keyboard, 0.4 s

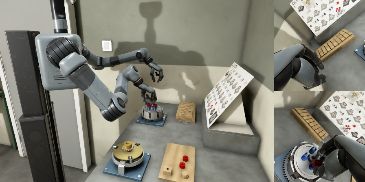R 66 403 1050, -1 100 1, 100 1 -5, 16, tips 15 32 123, 25 64 125, 6 64 124, -13 40 60. L 138 320 1285, 0 100 1, -96 0 30, 13, tips 17 -32 124, 25 -62 124, 6 -61 124, -13 -40 66. Base. Camera 524, 0 30 95, 100 1 0

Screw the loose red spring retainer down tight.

R> r5 s1 q46 z4 thumb 1 -2 0 index 0 2 0 middle 0 2 0
